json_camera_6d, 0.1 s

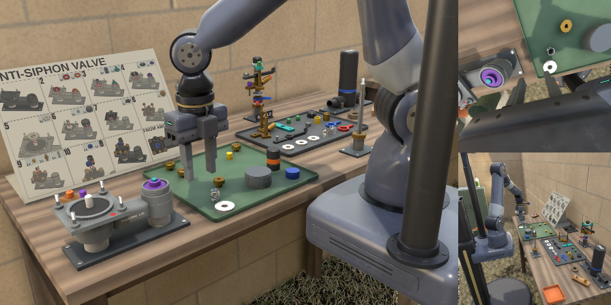R -56 33 844, 4 92 38, 79 -26 56, 40. Base. Camera 443, -4 -93 -37
{"arm": {"position": [-0.056, 0.033, 0.844], "rotation": [-0.618, -0.279, 0.735, 0.786, -0.263, 0.560], "gripper": 0.040}, "base": [0.000, 0.000, 0.000]}

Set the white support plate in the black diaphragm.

{"arm": {"position": [-0.028, 0.059, 0.865], "rotation": [-0.617, -0.277, 0.736, 0.785, -0.267, 0.558], "gripper": 0.052}, "base": [0.000, 0.000, 0.000]}
